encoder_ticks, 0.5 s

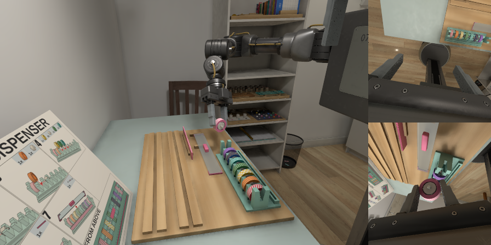R joints 92 55 -93 121 -53 12 39, 462 -187 136, 4 59 -80, -85 -40 -34, 44. L joints 158 25 -117 123 -60 53 -173, 365 175 391, 0 0 -100, 0 -100 0, 110. Torso joints 703. Camera 607 422 389, -4 -93 -37, -100 6 -4
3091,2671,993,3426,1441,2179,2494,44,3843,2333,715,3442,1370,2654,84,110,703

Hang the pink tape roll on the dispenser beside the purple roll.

3041,2634,994,3439,1428,2158,2821,30,3844,2333,716,3443,1370,2654,85,110,703
